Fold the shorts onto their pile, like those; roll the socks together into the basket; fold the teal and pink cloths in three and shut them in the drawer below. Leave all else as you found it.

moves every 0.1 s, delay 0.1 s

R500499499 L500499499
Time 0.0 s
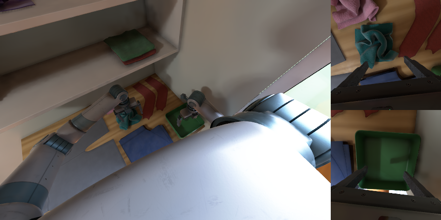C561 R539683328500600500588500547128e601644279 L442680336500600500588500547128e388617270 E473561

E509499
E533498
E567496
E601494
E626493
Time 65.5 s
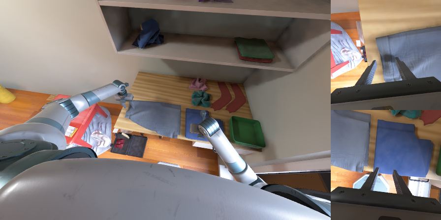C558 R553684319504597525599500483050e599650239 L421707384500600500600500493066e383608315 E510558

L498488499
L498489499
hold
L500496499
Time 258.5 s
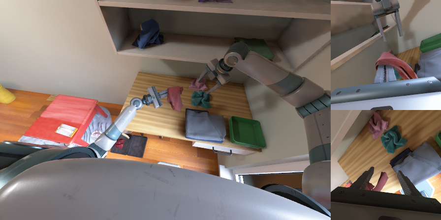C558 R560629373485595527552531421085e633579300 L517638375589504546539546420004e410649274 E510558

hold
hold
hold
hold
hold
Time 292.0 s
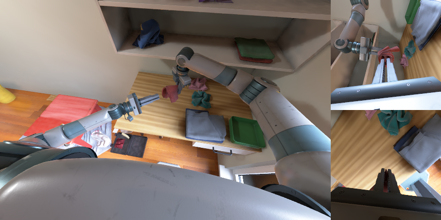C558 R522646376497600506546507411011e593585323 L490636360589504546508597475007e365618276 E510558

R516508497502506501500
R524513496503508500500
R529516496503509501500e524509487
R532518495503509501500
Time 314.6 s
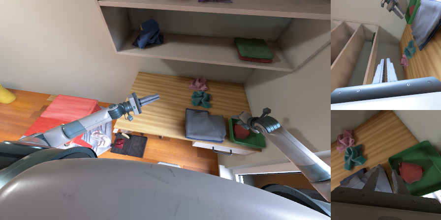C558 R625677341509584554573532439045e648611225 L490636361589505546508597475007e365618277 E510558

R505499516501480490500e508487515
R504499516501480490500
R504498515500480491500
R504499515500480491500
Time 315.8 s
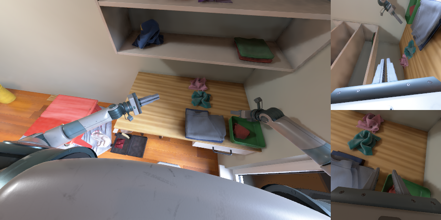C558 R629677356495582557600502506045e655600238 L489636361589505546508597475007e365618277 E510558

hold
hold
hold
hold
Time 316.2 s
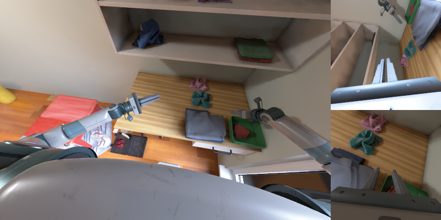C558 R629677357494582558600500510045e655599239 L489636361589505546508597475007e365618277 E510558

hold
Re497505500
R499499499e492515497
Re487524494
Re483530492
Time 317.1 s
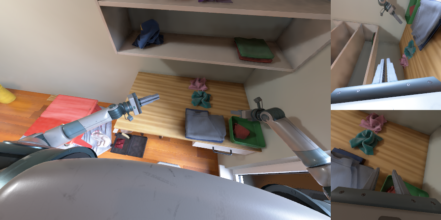C558 R629677357494582558600500510045e648611235 L489636361589505546508597475007e365618277 E510558

Re470536498
Re467536500
Re465535502
Re463535505
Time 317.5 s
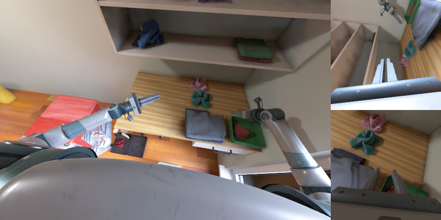C558 R629677357494582558600500510045e636626233 L489636361589505546508597475007e365618277 E510558

Re461534507
Re459532510
Re458530513
Re459527514
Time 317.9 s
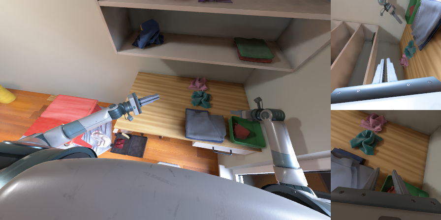C558 R629677357494581558600500510045e626635234 L490636361589505546508597475007e365618277 E510558

hold
Re484509508
hold
hold
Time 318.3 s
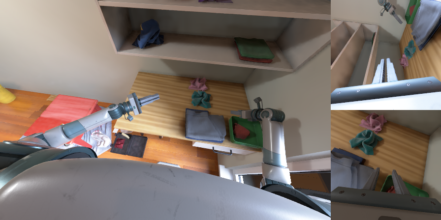C558 R629677357494582558600500510045e615642237 L490636361589505546508597475007e365618277 E510558

hold
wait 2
L501499498501500500500
L503498497503501501500
L506497495506502502500
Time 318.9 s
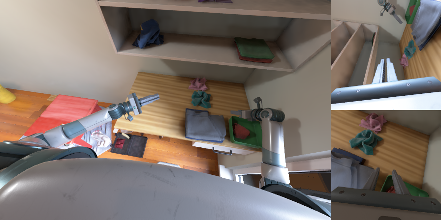C558 R629677357495582558600500509045e614642237 L490636361589504546508597476007e365618277 E510558

L510496493510504504500
L514496490515506505500
L517496487519507506500
L521497484523509507500
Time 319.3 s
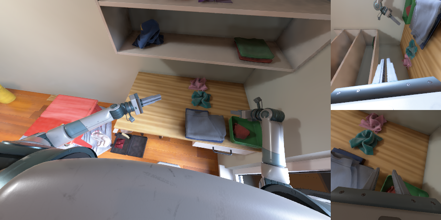C558 R629677357495582558600500509045e614642237 L493635359591503541502599489007e366619278 E510558

L524497481527510508500
L527498478531512510500
L529500475535513511500
L531502473538514511500
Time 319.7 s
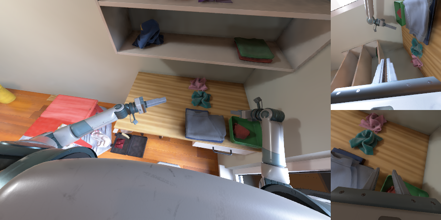C558 R629677357495582558600500509045e614642237 L502635352595501531492597522007e370623280 E510558

L533506471541515511500
L533509469544516512500e523515511
L534513468547517513500e524514512
L533517468549518513500e526514513
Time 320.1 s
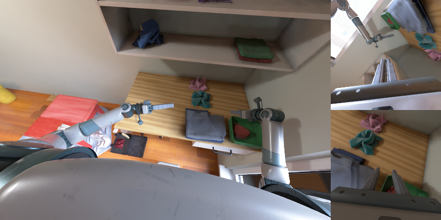C558 R629677357495582558600500509045e614642237 L513637342599504514488572568007e377627284 E510558

L532521470551519513500e527512516
L530526473552520513500e528512517
L529530476554521513500e529511517
L526533481554522514500e531511518
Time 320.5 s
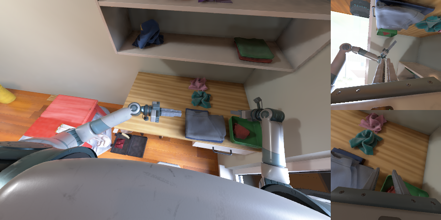C558 R629677357495582558600500509045e614642237 L525645333599516497500518598007e386632288 E510558

L524535486555523514500e531509518
L521536493555523515500e532508518
L518536500554523515500e532507518
L515535506553524516500e533506518
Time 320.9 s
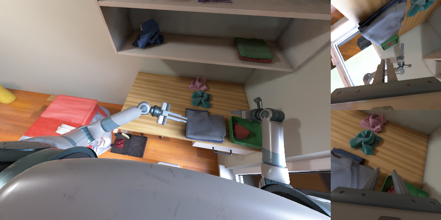C558 R629677357495582558600500509045e614642237 L533657328592538489529456585007e396635293 E510558

L513532513551524516500e533505518
L511528519550523517500e533503518
L509524525548522517500e532502517
L506519529546521518500e532501516
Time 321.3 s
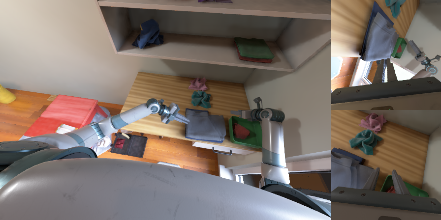C558 R629677357495582558600500509045e614642237 L538669333579561495558426534007e407637299 E510558

L505514532543520519500e531501515
L504508534540519519500e531500514
L503503535537517519500e529499513
L501498535535516518500e527499512
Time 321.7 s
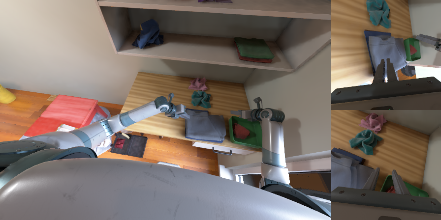C558 R629677357494582558600500509045e614642237 L540674344565575513576438481007e417638304 E510558

L501494533532514517500e525498511
L500491531528512516500e523498509
L499488529525510515500e521497509
L499488526522508514500e519498508
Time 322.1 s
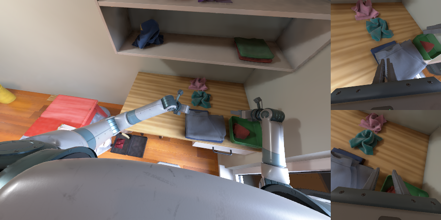C558 R629677357494582558600500509045e614642237 L541672356552579532580468449007e426637308 E510558

L499488522519506513500e517498507
L499488518515505510500e515498505
L499489514512504508500e511498504
L498492510509503506500e508499503
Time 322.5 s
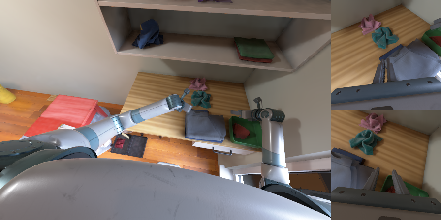C558 R629677357494582558600500509045e614642237 L541668364544578545578492438007e432636311 E510558

L499494506506502504500
hold
hold
hold
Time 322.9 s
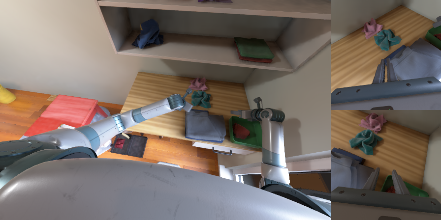C558 R629677357494582558600500509045e614642237 L541667366541577549577500436007e433636311 E510558

hold
hold
L498499499
L497499499
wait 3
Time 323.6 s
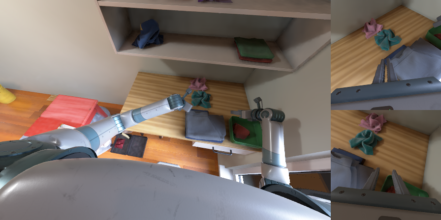C558 R629677357494582558600500509045e614642237 L540667366541577549577500436007e433636311 E510558

hold
B505500500
B517500500
B531500500
R500502504499500500500 B542500500
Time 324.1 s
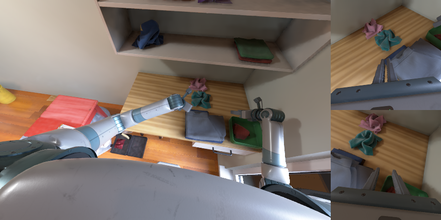C558 R629676358495581558600500509045e614643239 L540666367541576550577500436007e433636314 E510558

B547500500
L499501502 B547500500
B542500500
B532500500
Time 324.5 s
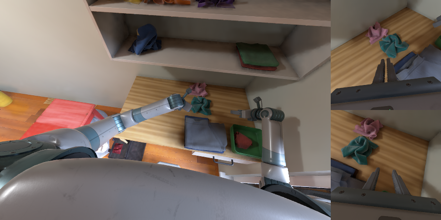C558 R629678357494582557600500509045e614642237 L540667366541577549577500436007e433636310 E510558

B519500500
hold
hold
hold
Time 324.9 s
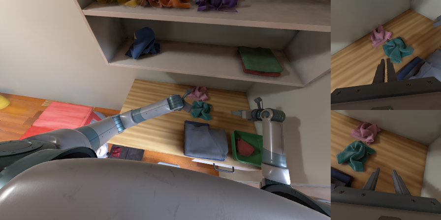C558 R629677355494582557600500509045e614642235 L540667365541577549577500436007e433636309 E510558

hold
hold
R499500502
hold
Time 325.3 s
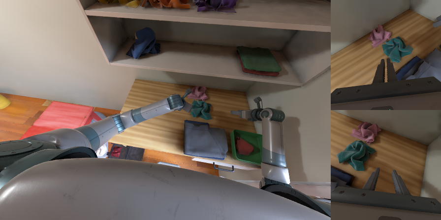C558 R629677357494582557600500509045e614642238 L540667367541577549577500436007e433636312 E510558

hold
hold
hold
hold
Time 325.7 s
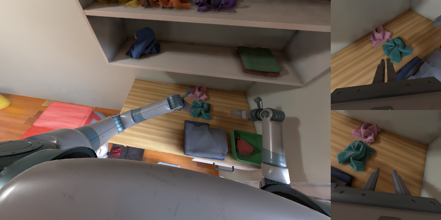C558 R629677356494582557600500509045e614642237 L540667366541577549577500436007e433636311 E510558

hold
Le499497504
Le496492510
Le494487516
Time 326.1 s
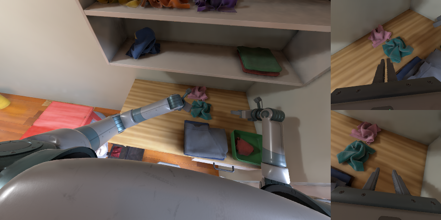C558 R629677356494582557600500509045e614642237 L540667366541577549577500436007e432635312 E510558

L499499499500500500538e494484519
L505503498e501489514
L514508497e512496506
L525513495e524503499
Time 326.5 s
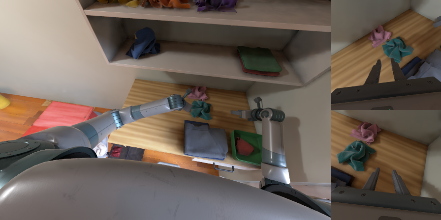C558 R629677356494582557600500509045e614642237 L541667366541577549577500436046e431631317 E510558

L532516494e531505496
L537518493e536506494
L540520493e539506493
L543522492e542505491
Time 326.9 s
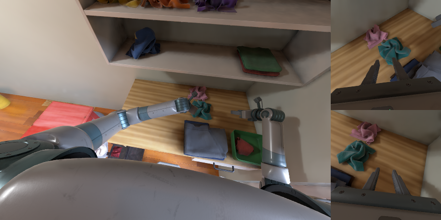C558 R629677356494582557600500509045e614642237 L551672365541577549577500436045e441633316 E510558

L544523492e544504490
L546524492e546502489
L546524492e547500488
L545523492e547498487
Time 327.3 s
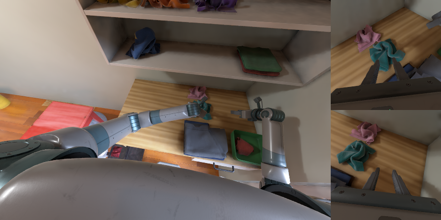C558 R629677356495582557600500509045e614642237 L567681363541577549577500436045e456634313 E510558

L544522492e547496487
L541521492e545495487
L538520493e543493487
L533517494e539492488
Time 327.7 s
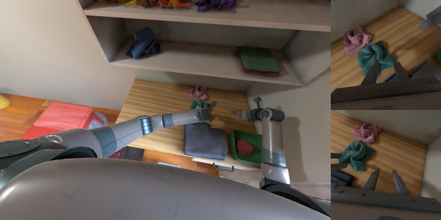C558 R629677356494582557600500509045e614642237 L582689360541577549577500436045e472633308 E510558

L528514494e534489493
L518508496e523490498
L508503498e512493501
Le505496501
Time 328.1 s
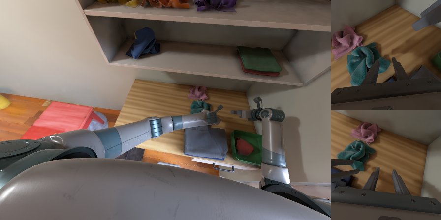C558 R628677357494582557600500509045e614642237 L593695359541577549577500436045e483631305 E510558

hold
hold
R492502508500497500500 L500500500501501500500
R486505518500494501500 L501502500502502500500
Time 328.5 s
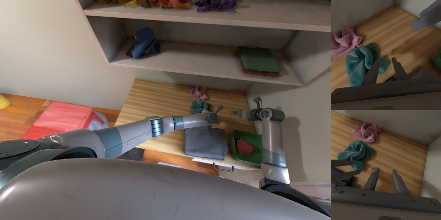C558 R629677357494582557600500509045e614642237 L594696359541577549577500436045e484630305 E510558

R478509530501491501500 L502504500
R474511536501490501500 L501505501502502500500
R471512540501490501500 L501506501502503500500
R470513541500491501500 L501506500
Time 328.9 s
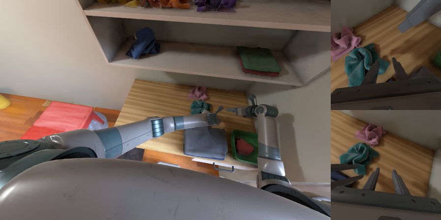C558 R622680365488581557598501518045e613642245 L594697359542576550576501435045e485630305 E510558

R472514539500491501500 L502506500501503500500e505496502
R474516536501491501500 L502506500501503500500e506494505
R477519533501492501500 L502506501502503500500e506492507
R479522530501492501500 L502507501e506492505
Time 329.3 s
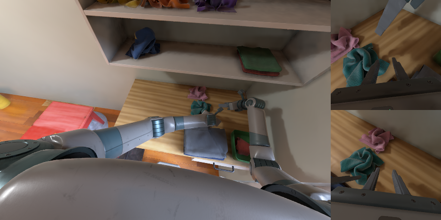C558 R613685379481581555596503529045e609640259 L595700359544575549573502432045e486629305 E510558

R481525528501493501500 L502506500502502500500
R483526525501493502500 L502505500501503500500
R485525522501494502500 L501504500501503500500
R487521518500494501500 L500503500501503500500e505495504
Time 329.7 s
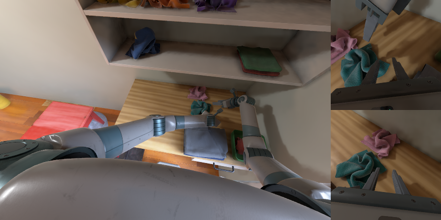C558 R606694390474580554592504538045e605638270 L596702360545574550571504430045e487628306 E510558

R491513511500496500500 L500502500e504495503
L500500499501501500500e504495503
R499500500
hold
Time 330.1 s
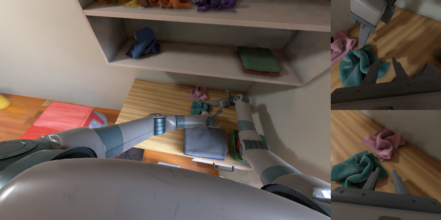C558 R603700394470580552590506543045e602635277 L597704360546574550569505428045e487626307 E510558

hold
R499498499500500500500
Le503494505
Le504489510
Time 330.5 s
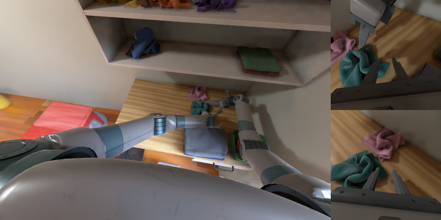C558 R603700395470580552590505543045e602635277 L597704360546574550569505428045e487626307 E510558

Le505485514
R499499499 Le506484514
Le506484514
R499501499 L498500499
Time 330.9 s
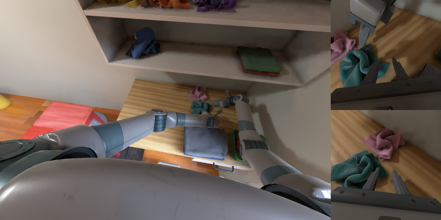C558 R603701395470580552590506543045e602635277 L597704360546573550569505428045e488623311 E510558

R499504500 L498502499
R498507501 L498504499
R498510501 L499506499
R498512501 L499507498500500501500
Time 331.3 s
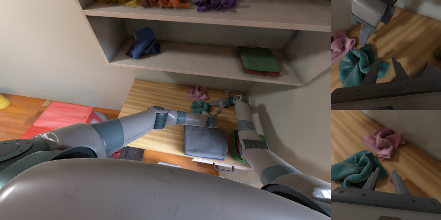C558 R603702395470580552590506543045e602635278 L597705360546574550569505428045e489620313 E510558

R498513502 L499507498
R497512502 L499507498e508498496
R497510501 L499506498
R498507500500500500500 L499504499
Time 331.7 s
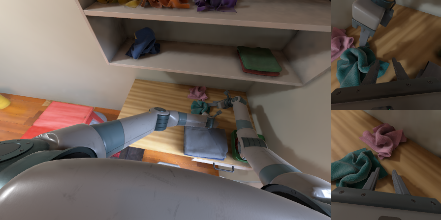C558 R603707396470580552590506543045e600634280 L597708360545574550569506428045e491621312 E510558

hold
L498500499499500500500
hold
hold
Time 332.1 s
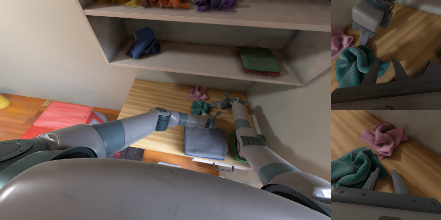C558 R602709396469580552590506543045e600634281 L597709360545574550569506428045e492620311 E510558

hold
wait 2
R498497499
L499499499
hold
